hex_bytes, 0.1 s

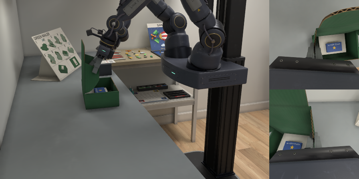R -230 372 1501, -72 62 -31, -40 -1 91, 2. L -179 347 1273, -43 90 -2, -2 1 100, 2. Base. Camera 530, 0 33 95, 100 2 0

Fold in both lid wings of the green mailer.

7997D87F17508FE884F8F7908328208488D6747F8E800800800
